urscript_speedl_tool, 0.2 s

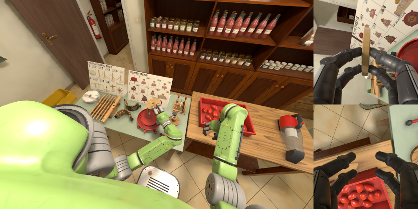R 345 653 246, 0 100 1, -85 0 53, 34, tips 18 -25 147, 18 25 147, -18 25 147, -18 -25 147. L -6 606 419, -41 19 89, 23 97 -10, 7, tips 18 12 145, 18 -12 146, -18 -12 146, -18 11 146. Base. Head 22 54. Camera 862, 0 80 59, 100 0 0

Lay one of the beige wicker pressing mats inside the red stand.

speedl(in_tool([0.001, 0.001, -0.001, 0.00, 0.00, 0.00]), a=5) # right
rq_move(186) # right
set_thumb([0.000, 0.000, 0.000]) # right
set_index([0.000, 0.000, 0.000]) # right
set_middle([0.000, 0.000, 0.000]) # right
set_ring([0.000, 0.000, 0.000]) # right
speedl(in_tool([-0.151, 0.056, -0.023, 0.65, -0.14, 0.56]), a=5) # left
rq_move(255) # left
set_thumb([0.000, 0.000, 0.000]) # left
set_index([0.000, 0.000, 0.000]) # left
set_middle([0.000, 0.000, 0.000]) # left
set_ring([0.000, 0.000, 0.000]) # left
set_base([0.000, 0.000, 0.00])
set_head([0.00, 0.00])
